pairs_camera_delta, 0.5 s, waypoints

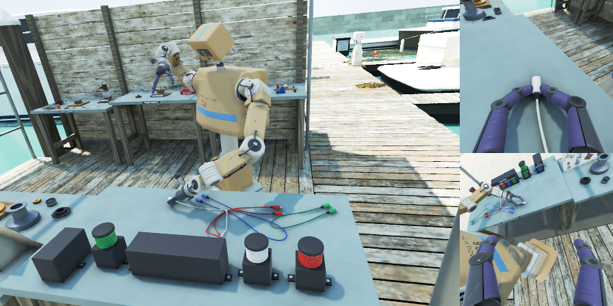R -375 -368 1564, 6 95 -32, -84 22 50, 126, tips 0 -74 146, 0 74 147. L -253 207 1252, -61 39 69, 58 -39 72, 8, tips 0 13 145, 0 -12 146. Base. Camera 1562, -8 -91 -41

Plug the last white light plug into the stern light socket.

R: position x=+2 y=+0 z=+0 | L: position x=+96 y=-9 z=-81 rotation rx=-2.6 ry=-25.5 rz=-11.0 grip=-8 thumb thumb_x=+0 thumb_y=-23 thumb_z=-12 index index_x=+0 index_y=+34 index_z=-21 | base forward=+0 left=+0 turn_left=+0.0
